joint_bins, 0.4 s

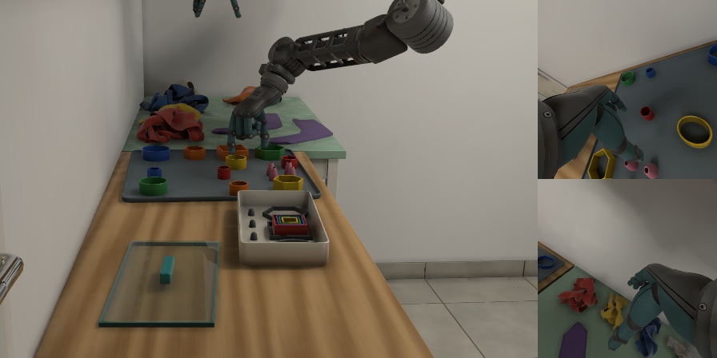R joints 47 86 -62 137 -135 61 -118, 432 -299 349, 1 1 -100, 100 0 1, 96, tips 15 -12 123, 21 106 124, 4 106 125, -13 107 122. L joints 3 46 -51 113 -7 -79 96, 382 253 82, 0 0 -100, -81 -58 0, 54, tips 15 0 125, 15 -94 126, 6 -44 74, -10 -41 66. Torso joints 545. Base. Camera 508 1805 447, -11 -96 -27, -99 11 2

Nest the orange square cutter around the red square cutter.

128 128 128 128 128 128 128 255 128 128 128 128 128 128 128 128 128 128 128 128 148 92 105 114 117 129 93 143 128 128 128 128 128 128 128 128 128 128 128 128 128 128 128 128
